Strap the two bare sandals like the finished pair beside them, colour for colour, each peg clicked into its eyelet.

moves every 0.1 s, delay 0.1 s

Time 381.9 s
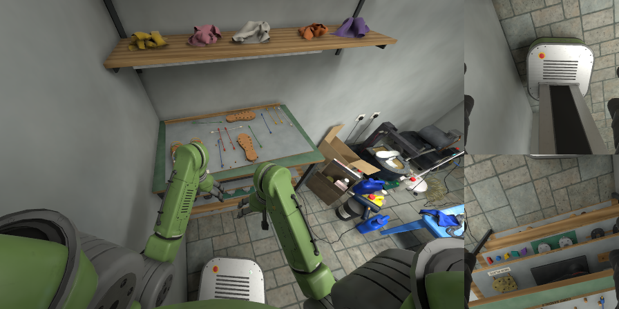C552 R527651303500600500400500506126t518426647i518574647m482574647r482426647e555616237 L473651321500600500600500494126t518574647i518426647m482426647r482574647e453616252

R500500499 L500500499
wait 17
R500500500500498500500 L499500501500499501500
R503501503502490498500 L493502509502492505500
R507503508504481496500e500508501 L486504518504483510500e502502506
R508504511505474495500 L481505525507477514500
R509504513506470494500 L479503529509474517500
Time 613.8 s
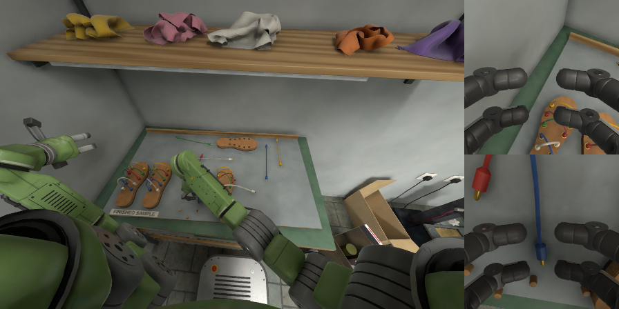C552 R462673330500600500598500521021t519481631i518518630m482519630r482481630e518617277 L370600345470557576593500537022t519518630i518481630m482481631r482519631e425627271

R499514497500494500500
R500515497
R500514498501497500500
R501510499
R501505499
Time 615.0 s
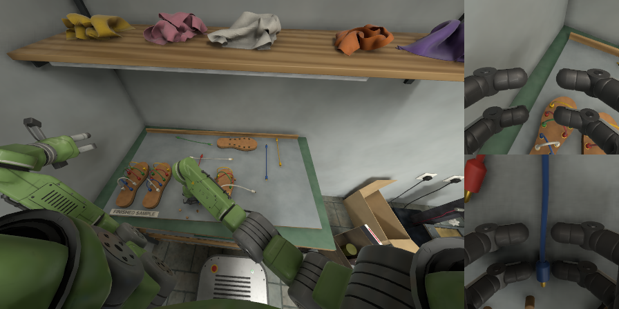C552 R461680330501600500596499529015t519483630i518515630m482515630r482485630e518620277 L370600345470557576593500537022t519518630i518481630m482481631r482519631e425627271

Ri500495500m500495500r500504500
Rt500503500i500495500m500495500r500504500
Rt500504500i500495500m500501500r500499500
Rt500504500i500495500m500501500r500499500
Rt500504500i500495500
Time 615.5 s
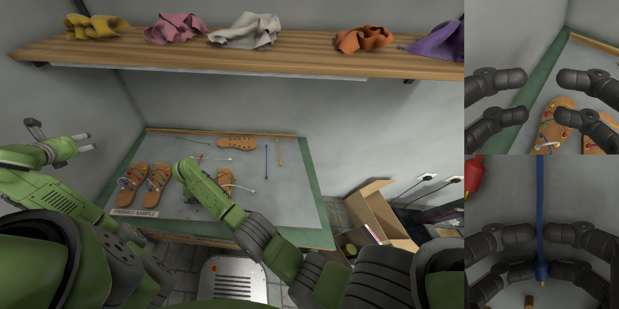C552 R462680330501600500596499529004t519488630i518508631m482512631r482487631e518620277 L370600345470557576593500537022t519518630i518481630m482481631r482519631e425627271

Rt500504500i500495500
Rt500504500i500494500
Rt500500499i500499499
R501502499499500500500t500510492i500483488m500484490r500516491
Rt500520483i500470473m500470476r500529477
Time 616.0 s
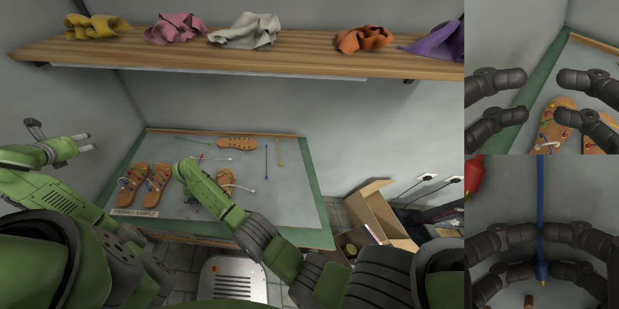C552 R462680330500600501596499529001t519491632i518507632m482513631r482486631e518620277 L370600345470557576593500537022t519518630i518481630m482481631r482519631e425627271

Rt500526477i500464461m500465465r500536466
Ri500465463m500466467r500534468
Rt499524479i500465464m500467469r500534469
Rt499524481i500466467
hold
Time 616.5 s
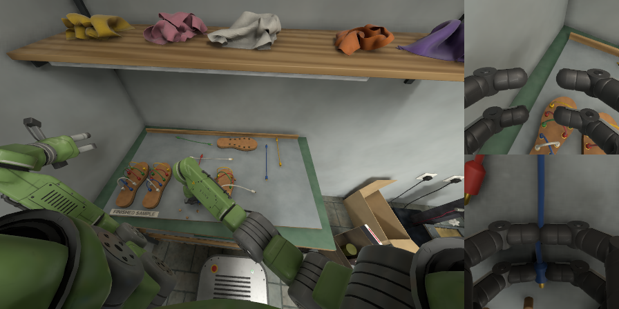C552 R462681330501600500596499529000t519493628i518505628m482509628r482489628e518620277 L370600345470557576593500537022t519518630i518481630m482481631r482519631e425627271

hold
Ri500466465
R501499499t499523479
R501495499i500465464r500534469
R500488499m500466469
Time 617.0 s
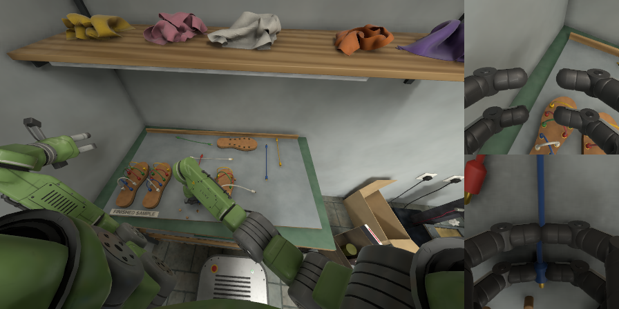C552 R462681330501600500596499529000t519494629i518506629m482509628r482489628e518620277 L370600345470557576593500537022t519518630i518481630m482481631r482519631e425627271

R499476502t502522481i500468467
R499465505
R498456510i500468466
R496453513t499523480
R495453519t498523481i500467465
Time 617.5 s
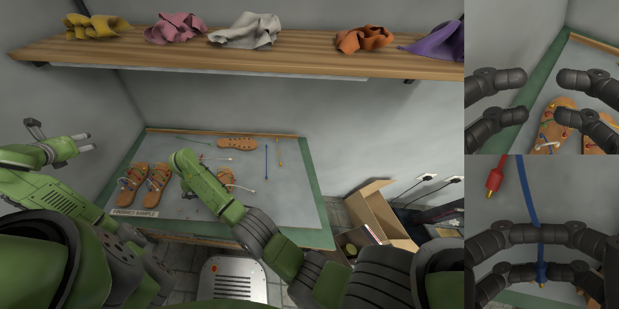C552 R461667332500600500596500529000t520494628i518503629m482509628r482489628e517614279 L370600345470557576593500537022t519518630i518481630m482481631r482519631e425627271

R494454523
R493456526t500523480
R493457528501501500500
R499461527505505500500t501522479
R508465524510510499500i500466464r500535469
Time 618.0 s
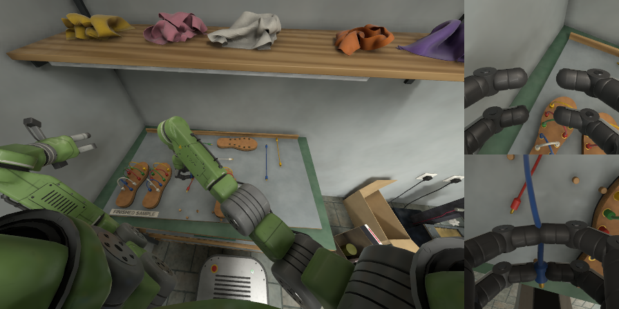C552 R457644344501600500596499528000t518495629i518504629m482509628r482489628e510597289 L370600345470557576593500537022t519518630i518481630m482481631r482519631e425627271

R519471518516517498500
R527475513522522498500t500523479
R532479507525525499500
R533481503527525501500m500465468
R533484500528525503500t500523478r500535468
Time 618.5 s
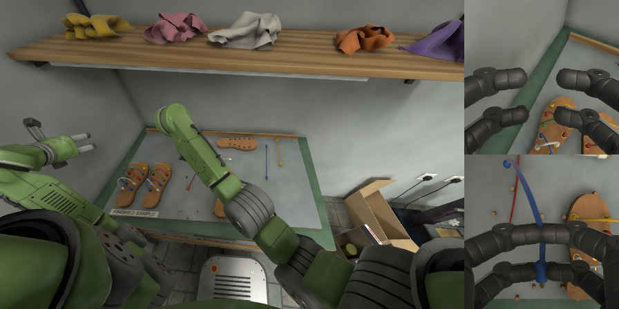C552 R467630355507596528600494497000t519495629i518504629m482510628r482489628e513597285 L370600345470557576593500537022t519518630i518481630m482481631r482519631e425627271

R532487497528524505500i500465463
R532489493528523507500
R531491489529522509500
R530494486530520511500i500466464
R529497483530518512500
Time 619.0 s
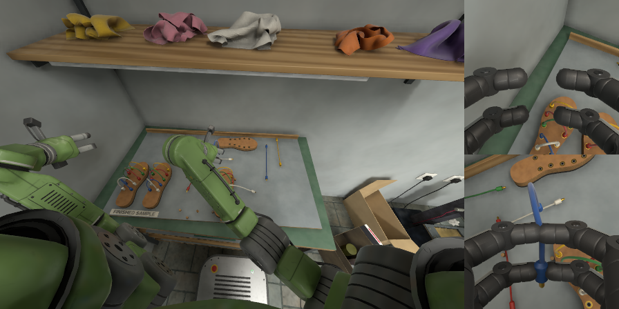C552 R483622354517573566589517458000t519495629i518504629m482510629r482489629e524614269 L370600345470557576593500537022t519518630i518481630m482481631r482519631e425627271

R528500480532517514500
R526502478533515516500
R523505476533512518500
R521508476532509518500
R518511475532507518500
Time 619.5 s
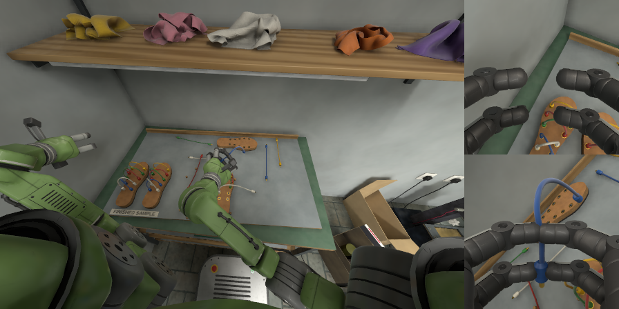C552 R497621346524535591565564458000t519495629i518504629m482510629r482489629e541632252 L370600345470557576593500537022t519518630i518481630m482481631r482519631e425627271

R515514474532505519500
R512516473532502519500
R510518472532499519500
R506520473532497519500
R503522474529495516500
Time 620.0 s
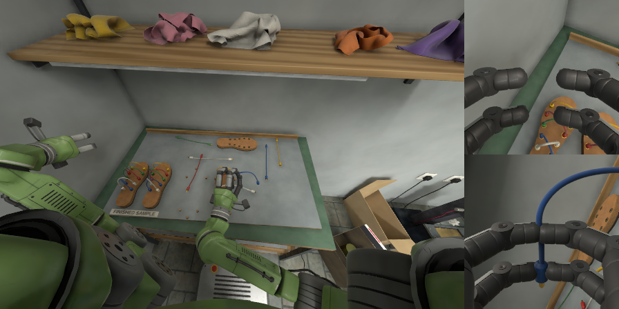C552 R504627333526490596535594500000t519495629i518504629m482510629r482489629e558641243 L369600345470557576593500537022t519518630i518481630m482481631r482519631e425627272

R498523479520496506500
R493525485509500494500
R488526493495505480500
R485526499483509469500
R483525502478511463500
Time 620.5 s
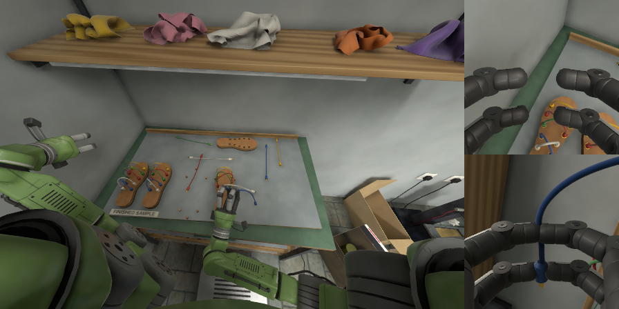C552 R501638324523466591534590526000t519495629i518504629m482510629r482489629e559644243 L369600345470557576593500537022t519518630i518481630m482481631r482519631e425627271

R482526503477512461500
R482527504477511462500
R483526505478510465500
R487523506482506471500
R491520506484503475500
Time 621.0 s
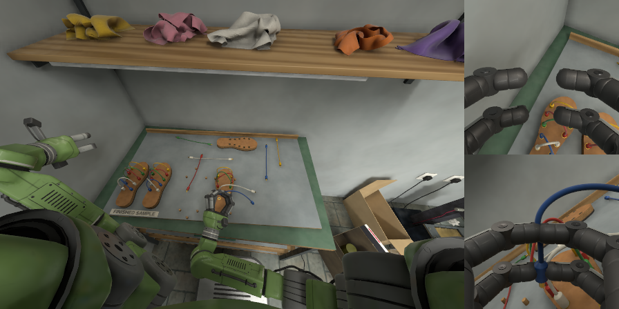C552 R492653326526487596584551484000t519495629i518504629m482510629r482489629e548644246 L369600345470557576593500537022t519518630i518481630m482481631r482519631e425627272

R495516505485501476500
R496512503485500477500
R497508502488500481500
R499505501492500487500
R499501500496500493500
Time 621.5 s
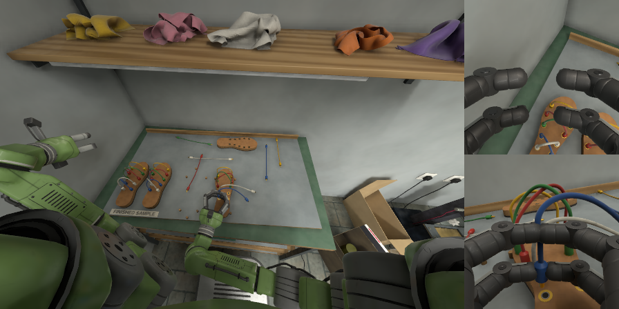C552 R488661329527501596596507473000t519495629i518504629m482510629r482489629e543643247 L370600345470557576593500537022t519518630i518481630m482481631r482519631e425627271

R500500499498500498500
hold
hold
hold
hold
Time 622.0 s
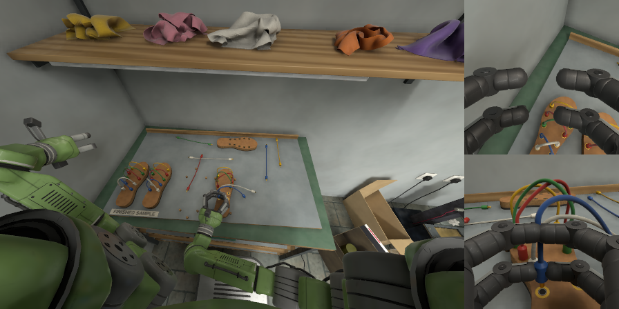C552 R488662329527503596596500473000t519495629i518504629m482510629r482489629e543642248 L370600345470557576593500537022t519518630i518481630m482481631r482519631e425627271

hold
hold
hold
hold
hold
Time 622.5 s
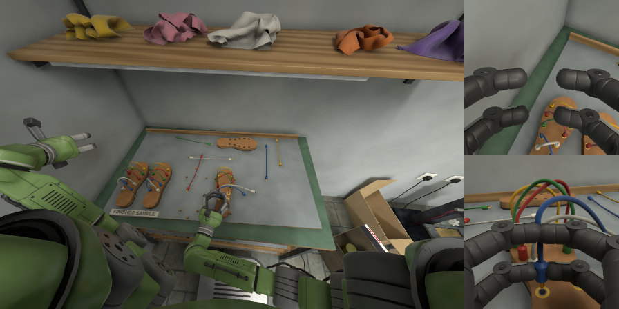C552 R488662329527503596596500473000t519495629i518504629m482510629r482489629e543642248 L370600345470557576593500537022t519518630i518481630m482481631r482519631e425627271

R501501499
R502503500
R502506500
R502509500500500501500
R501510500
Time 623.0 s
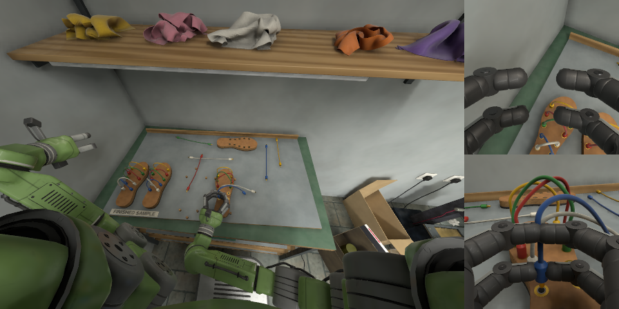C552 R488663329527503596596500473000t519495629i518504629m482510629r482489629e543642248 L370600345470557576593500537022t519518630i518481630m482481631r482519631e425627271

R501510499
R501511499
R501512499
R501510499
R502510500
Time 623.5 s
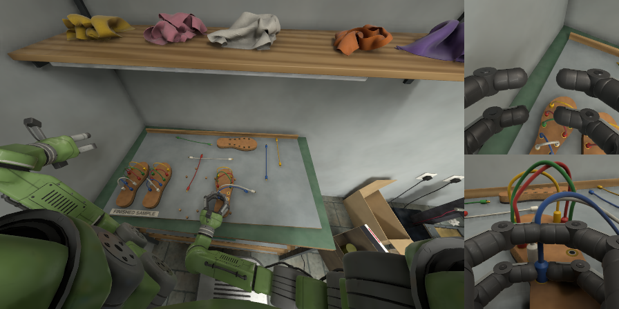C552 R488667329527503596596501473000t519495629i518504629m482510629r482490629e542643248 L370600345470557576593500537022t519518630i518481630m482481631r482519631e425627272

R502510500m500464467
hold
hold
R502505500m500465467r500534468
R502500500t499517485i500474476m500472478r500527478
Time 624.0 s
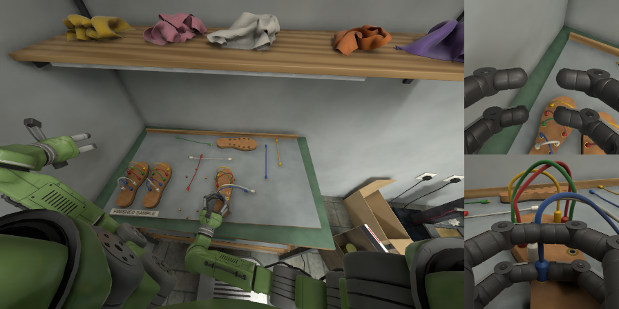C551 R487667330526503596596501473000t520495629i518504629m482510629r482490629e541643249 L369600345470557576593500537022t519518630i518481630m482481631r482519631e425627272

R502499500t499501496i500495494m500491494r500509494
Rt499489501i500513501m500506501r500494501
Rt500487502i500516502m500509502r500492502
Rt500486503i500518502m500510502r500491502
Rt500492501i500510501
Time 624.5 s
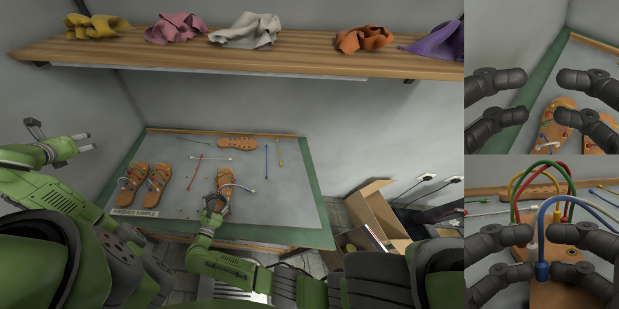C552 R488667329527504596596501473014t519484630i518514630m482516630r482484630e543643248 L370600345470557576593500537022t519518630i518481630m482481631r482519631e425627272

Rt500499500i500502500m500502500r500498500
Rm500499500
Rt500502500r500501500
R500499495
R499497491
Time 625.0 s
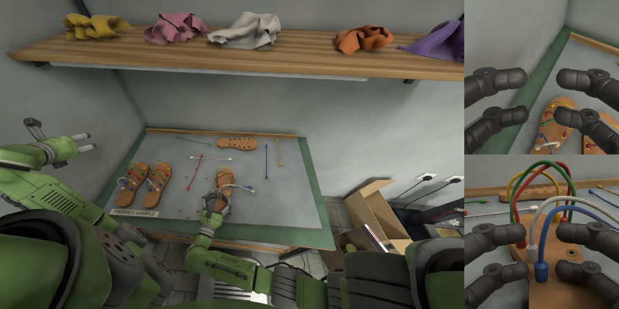C552 R488667329527504596596501473022t519481631i518519630m482519631r482481631e542643248 L370600345470557576593500537022t519518630i518481630m482481631r482519631e425627271

R497493485
R496488480
R496479478500501500500
R499471481499503499500
R509463491496508499500
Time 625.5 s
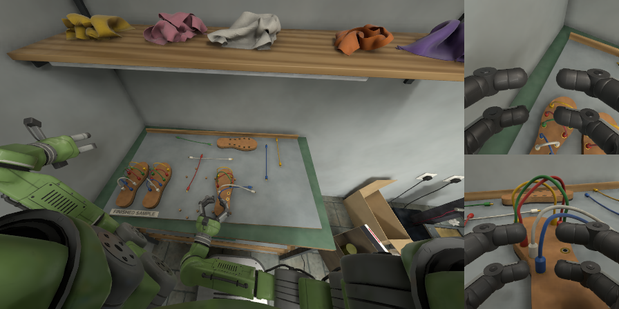C552 R486660320527504596596500473022t519481631i518519630m482519631r482481631e543642247 L370600345470557576593500537022t519518630i518481630m482481631r482519631e425627272

R521460502493514498500
R531458511490520497500
R539459517488522497500 L503500500
R543463519487521498500 L509501502499498499500
R545467518487520500500e493481510 L520504504498495498500e504501502
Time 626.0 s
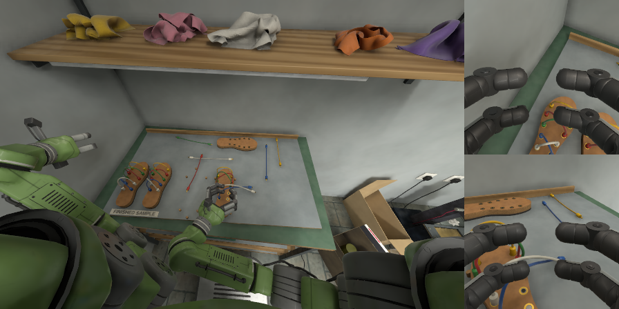C552 R500640324553517583585490448022t519481631i518519630m482519631r482481631e541637248 L370600345470557576593499537022t519518630i518481630m482481631r482519631e425627272

R548469518486519501500 L536508507497492496500
R552469519486518502500 L549512510496489495500
R556472518486516504500 L556515510495487494500
R558474517486515505500 L558514509495487494500
R557477516486513506500 L558516508495488493500
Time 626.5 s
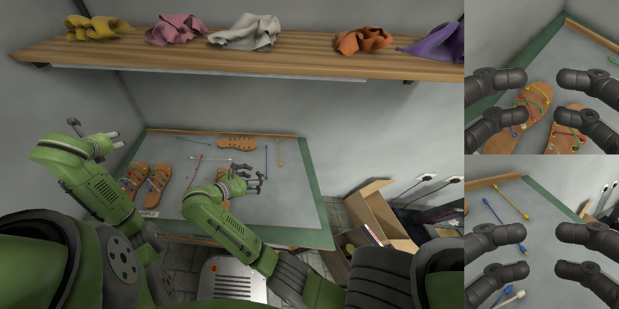C552 R526627332573538557567477429022t519481631i518519630m482519631r482481631e539629253 L391607350462565566585495553022t519518630i518481630m482481631r482519631e437630273

R555479515488512507500 L558516506494489493500
R557481514489510508500 L558517504494489493500
R560483513489509510500 L558517503494490494500
R563484513489508511500 L558518503494490494500
R564484513490507511500 L558518502494490494500
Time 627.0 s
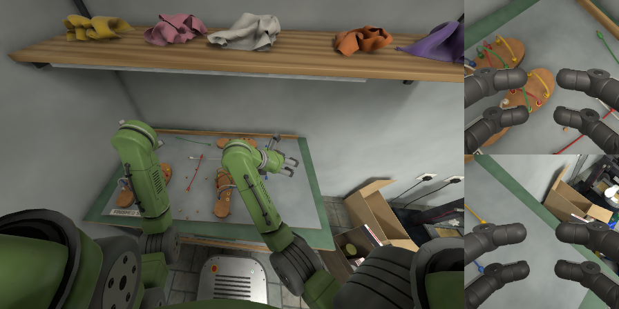C552 R555618340574559532557470424022t519481631i518519630m482519631r482481631e542621261 L421616352458575551572493569022t519518630i518481630m482481631r482519631e451629272

R562486511492505512500 L558518501494490494500
R560487510494504512500 L558519499494490495500
R561488509496503512500 L557519498494490495500
R563489508497502513500 L558520497494489495500
R563489507499500513500 L560521496494489495500
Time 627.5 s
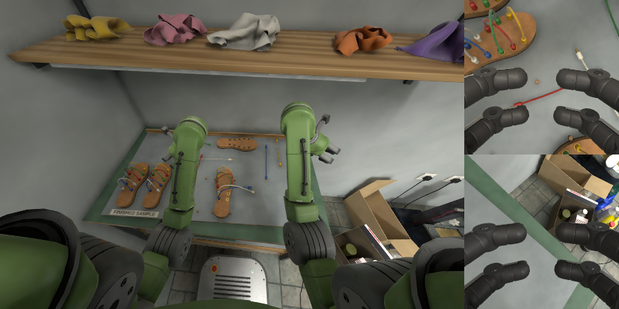C552 R585612345561577518557472423022t519481631i518519630m482519631r482481631e549612272 L450626352457583535556495582022t519518630i518481630m482481631r482519631e459623272

R564489507500499513500 L563522495493489495500
R565489506502499513500 L562522493494489495500
R564488504504498513500 L559522492496489496500
R560488501506498511500 L557522491498490496500
R553488500507498509500 L556522491499491496500
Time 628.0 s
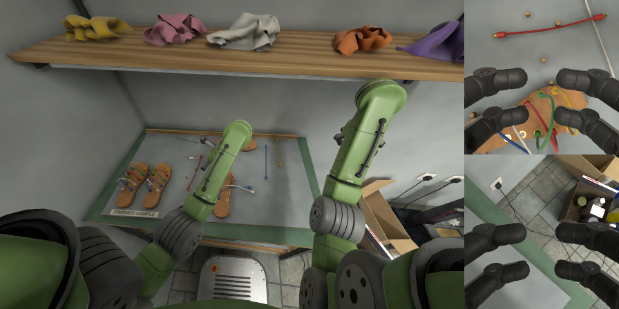C552 R616607349540589520564488424022t519481631i518519630m482519631r482481631e566604283 L482638349457588518538500592022t519518630i518481630m482481631r482519631e468610276

R541490498506498507500 L555523489501491497500
R528492498505498504500 L555524487503490497500e526500508
R514495498 L554525485505490497500e527501505
L552526484506490498500e528501504
L549527482506489499500e528502502
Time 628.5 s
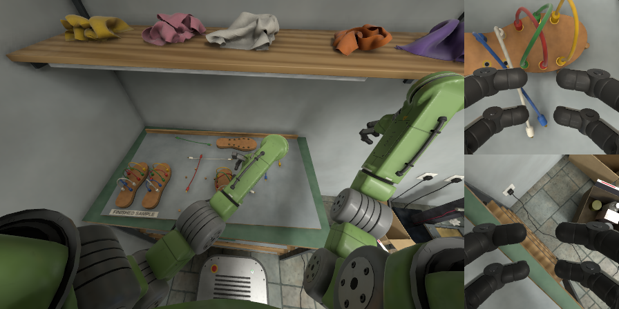C552 R632603349532591528567500425022t519481631i518519630m482519631r482481631e580600286 L510650342457589514521495598022t519518630i518481630m482481631r482519631e481607280

Re494485491 L544528481507488499500e527502501
Re494485491 L531530484506490499500e520508500
Re494484491 L517530490505493499500e512514499
Re494484490 L504524496503496498500
Re493484491 L496515500
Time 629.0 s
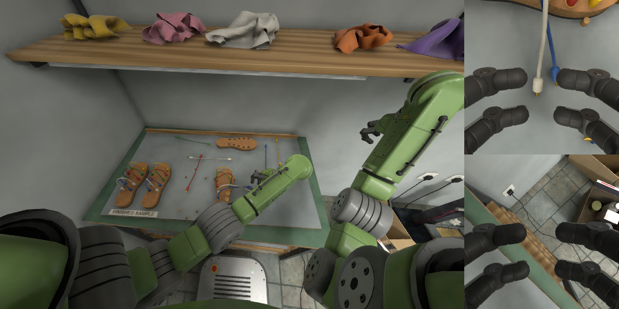C552 R632603349532590528567500425022t519481631i518519630m482519631r482481631e580600286 L527665335453587515504485599022t519518630i518481630m482481631r482519631e493609280

Re493484491 L495507501
Re493484491
Re493484491
Re493484491 L499499499
Re493484491
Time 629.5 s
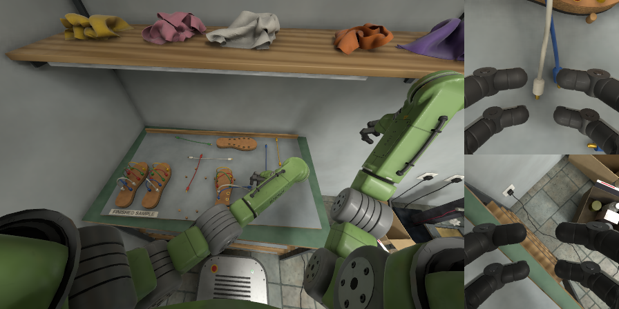C552 R632603349532590528567500425022t519481631i518519630m482519631r482481631e580600286 L527667335455588516504484599022t519518630i518481630m482481631r482519631e492612280

Re493484491
Re493484491
R497499499 L498500499
R496499498 L497500500
Re493485490
Re494484490 L498499499
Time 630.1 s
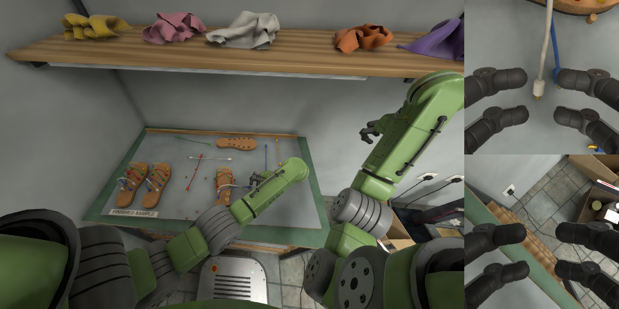C552 R631603349532590528567500425022t519481631i518519630m482519631r482481631e580600286 L526668335455588516504484599022t519518630i518481630m482481631r482519631e492612280

Re494484491
Re494484491 L499499499
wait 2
L497502499500501502500
L495505499501502504500
L492510500501503507500
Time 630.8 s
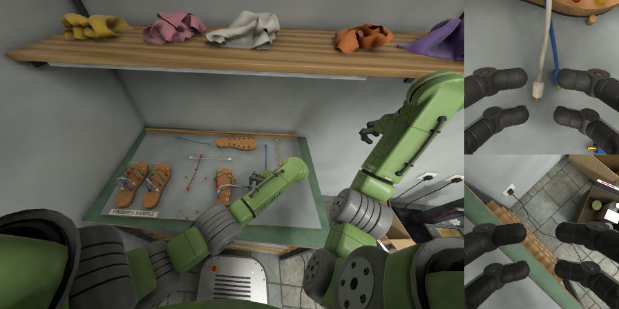C552 R631603349532590528567500425022t519481631i518519630m482519631r482481631e579600286 L525668335454587516504484599022t519518630i518481630m482481631r482519631e492612280

L490514500501504508500
L489514501501504507500
L490512501501503504500
L493508501501501502500
L495505500
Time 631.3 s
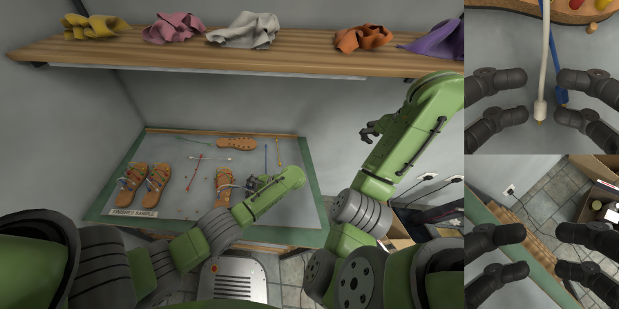C552 R631603349532590528567500425022t519481631i518519630m482519631r482481631e579600286 L521674336445581520512484598022t519518630i518481630m482481631r482519631e492615279

hold
hold
hold
Lt500496500i500505500m500505500r500495500
hold
Lt500496500m500505500r500495500
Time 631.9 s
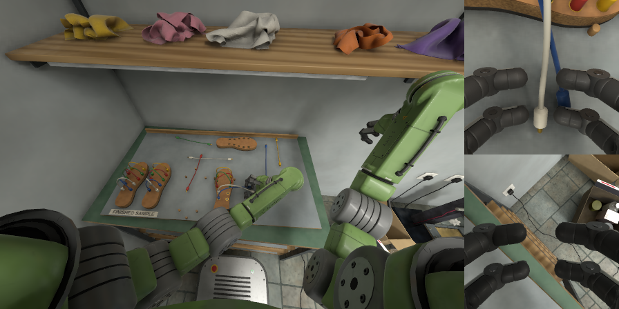C552 R631603349532590528567500425022t519481631i518519630m482519631r482481631e579600286 L520675337445581520512483598021t519518630i518482630m482482631r482518631e492616279

Lt500497500i500505500m500505500r500495500
Lt500497500i500505500m500505500r500495500
Lt500497500m500502500r500498500
Lt500497500i500505500m500500499r500500499
Lt500496500i500505500
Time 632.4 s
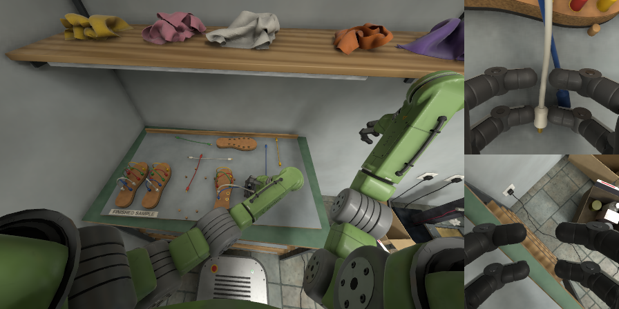C552 R631603349532590528567500425022t519481631i518519630m482519631r482481631e579600286 L520675337445581520512483598007t519512630i518489630m482487632r482513631e492616279

Lt500496500i500505500r500500499
Lt500496500i500505500
Lt500495500i500506500
Li500506499
Lt500489492i500517488m500516491r500484491
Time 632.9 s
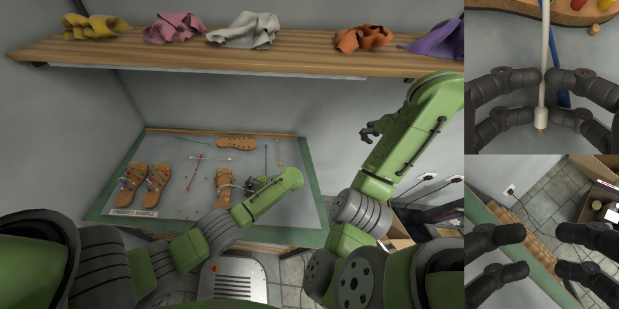C552 R631603349532590528567500425022t519481631i518519630m482519631r482481631e579600286 L520675337445581520512484598001t519509632i518492632m482487631r482513631e492616279

Lt500479481i500530472m500530477r500470477
Lt500473472i500537457m500537464r500464464
Lt499474474i500536459m500536465r500465466
Lt500475476i500537461m500535467r500466469
Lt500475477i500537461m500536467r500465470
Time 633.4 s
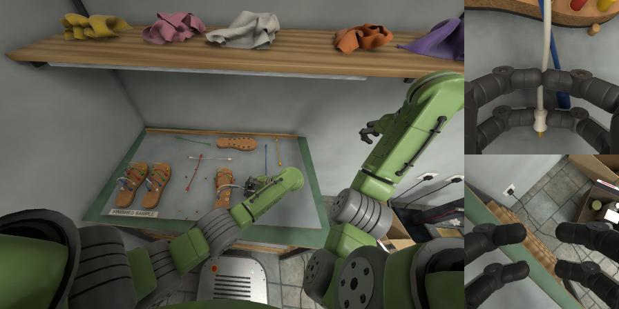C552 R631603349532590528567500425022t519481631i518519630m482519631r482481631e579600286 L520675337445581520512483598000t519506630i518493631m482489629r482510628e492616279

hold
Lt499475479i500536463r500465469
Lt499475478
L499497499
L499493499i500537461
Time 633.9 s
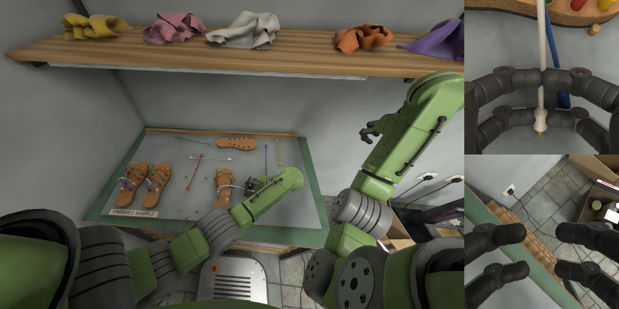C552 R631603349532590528567500425022t519481631i518519630m482519631r482481631e579600286 L520675337445581520512483598000t519505630i518494631m482490629r482510628e492616279

L497489502501498497500t500475476
L493486508502495493500
L489487517503492489500
L485491525503488486500t499475478
L483497529503486487500i500536463
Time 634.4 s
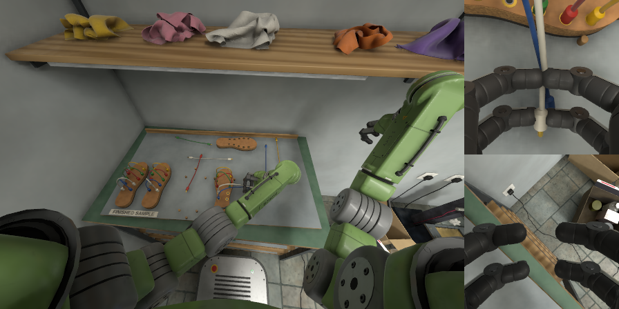C552 R631603349532590528567500425022t519481631i518519630m482519631r482481631e579600286 L518670340451585519504480598000t519506629i518495630m482490629r482510628e488615280

L483502528502487492500
L487508522501490497500t500474477i500536461
L492513515501493499500t500474476
L495516507501496500500i500537460
L497513503t499475476
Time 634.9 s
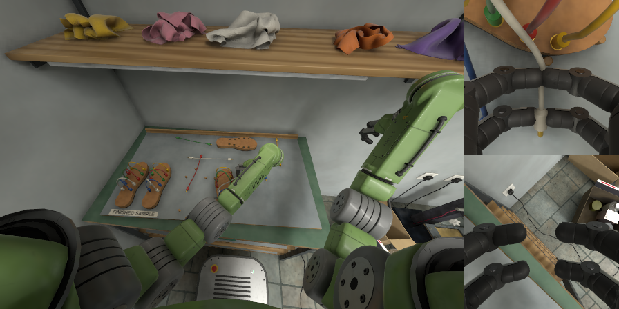C552 R631603349532590528567500425022t519481631i518519630m482519631r482481631e580600285 L512673352459590512482479596000t519505630i518494631m482490629r482510628e486617287

L498508500
hold
hold
hold
hold
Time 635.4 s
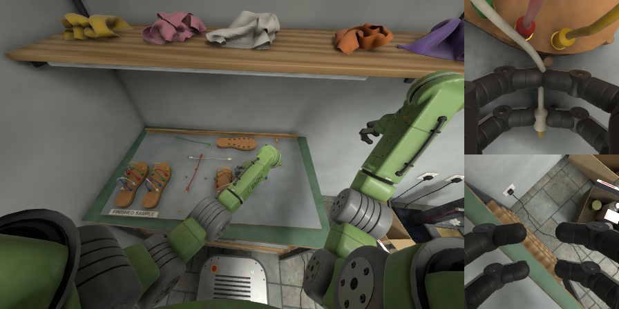C552 R631603349532590528567500425022t519481631i518519630m482519631r482481631e580600286 L511677354458590512481478596000t518505630i518495631m482490629r482510628e486619288

L501500496
L503500493500501500500
L506499487500503500500
L509499482500506500500
L510500480500508500500
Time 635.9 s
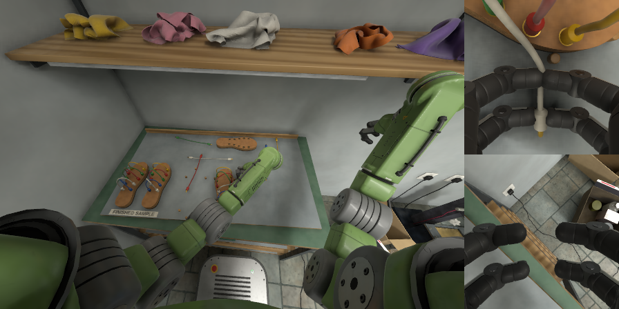C552 R631603349532590528567500425022t519481631i518519630m482519631r482481631e580600285 L513677351459590513482478596000t518505630i518495631m482490629r482510628e486619286

L510500480500509500500
L510500480500510500500
L509500479500510500500
L507500479500510500500
L505500479500509500500
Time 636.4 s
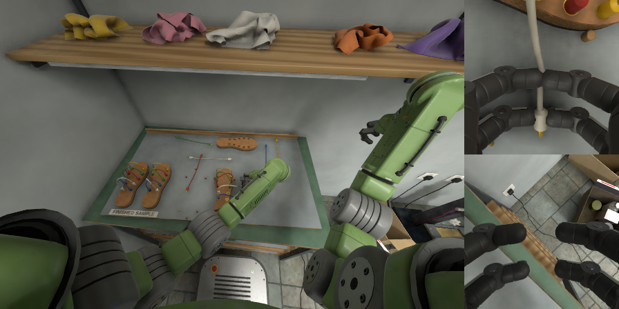C552 R631603349532590528567500425022t519481631i518519630m482519631r482481631e580600286 L519677341461590520498478598000t518505630i518495631m482490629r482510628e484622278

L504500479500509500500
L503500479500508500500
L502499484500506500500
L501499491499503501500
L500499506493494505500
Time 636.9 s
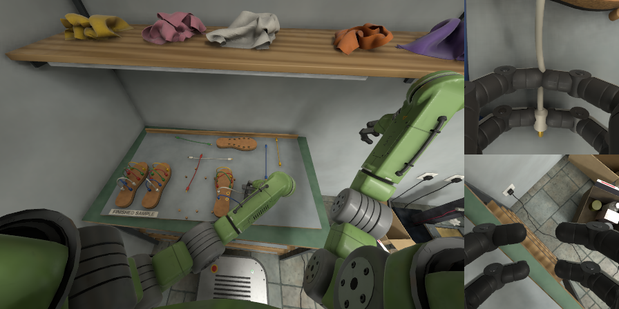C552 R631603349532590528567500425022t519481631i518519630m482519631r482481631e580600286 L521677332465590525513478597000t518505630i518495631m482490629r482510628e481624271

L499498517488487508500
L499497516490488507500
L499498507
hold
hold
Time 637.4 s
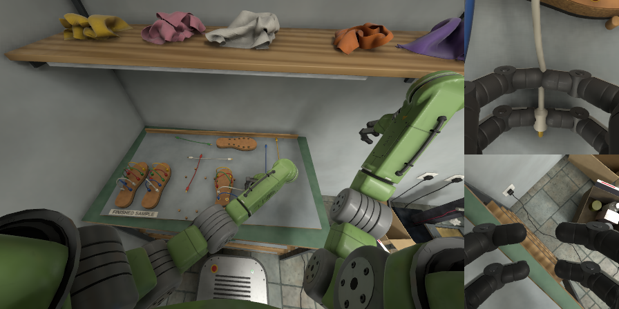C552 R631603349532590528567500425022t519481631i518519630m482519631r482481631e579600285 L521677335454588508502492600000t518505630i518495631m482490629r482510628e489617281

hold
hold
hold
L500500500
hold
